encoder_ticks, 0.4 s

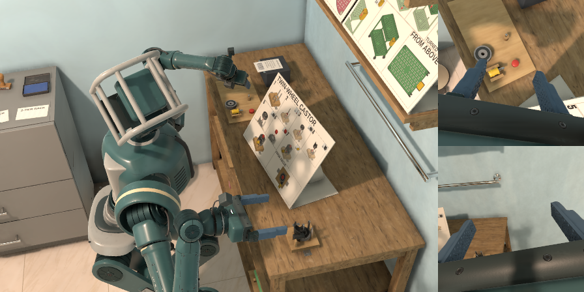R joints 29 59 37 137 -103 86 15, 381 -339 428, 95 25 -17, 27 -95 13, 110. L joints 102 102 -90 132 -122 101 88, 327 514 190, 27 54 -79, 90 -44 0, 68. Torso joints 256. Base. Camera 294 -1167 1436, -3 73 -68, 100 -1 -5
2373,2719,2471,3612,879,3026,2215,110,3207,3204,1019,3552,658,3195,3052,68,256,0,0,2048

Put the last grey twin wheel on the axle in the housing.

2370,2714,2474,3614,877,3027,2213,110,3136,3274,889,3485,538,3045,3120,68,257,0,0,2048
